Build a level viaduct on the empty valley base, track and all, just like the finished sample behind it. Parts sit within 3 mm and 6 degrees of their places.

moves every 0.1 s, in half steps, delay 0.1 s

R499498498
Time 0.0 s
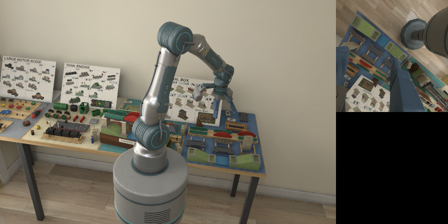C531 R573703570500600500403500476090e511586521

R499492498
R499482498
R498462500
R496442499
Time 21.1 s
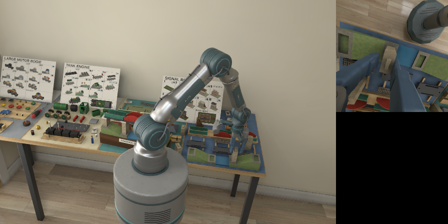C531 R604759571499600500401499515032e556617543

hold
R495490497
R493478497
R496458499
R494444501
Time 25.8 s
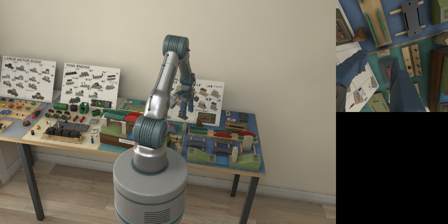C531 R537744637500600500439500421057e514613573

R508532498499436498500
R506548498499458498500
R501554498502478499500
R499540496
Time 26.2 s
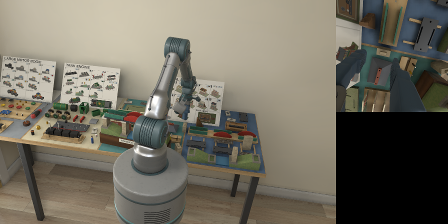C531 R539751637500600499480499402061e516617576

R499520496
R500508498
R498506498
hold
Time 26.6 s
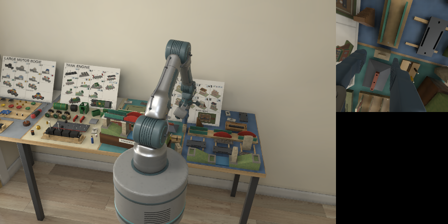C531 R540758637500600500483500401061e517621579

R498500498
hold
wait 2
R500504498
R500514498
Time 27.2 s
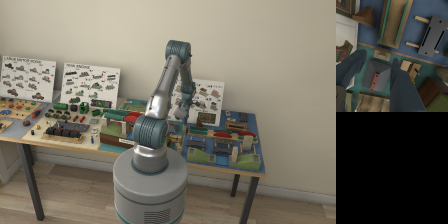C531 R539758637500600500483500401061e518621579

R500528498
R500538500
R500542500
R500542500
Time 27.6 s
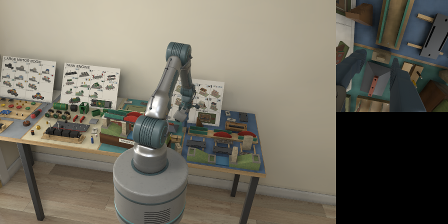C531 R540764638500600500483500401061e519625582

R500532500
R500518502
R498506500
hold
